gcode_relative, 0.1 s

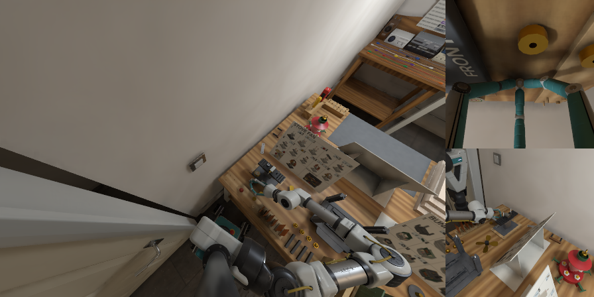R 415 12 19, 15 70 -69, -77 53 36, 10, tips 0 -13 199, 11 7 199, -7 4 197. Base. Camera 84 26 1024, 39 26 -88, 54 -84 -1

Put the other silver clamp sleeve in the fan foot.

G91 G1 X0.0 Y-0.5 Z12.0 A0.0 B-0.3 C0.0 S0.0
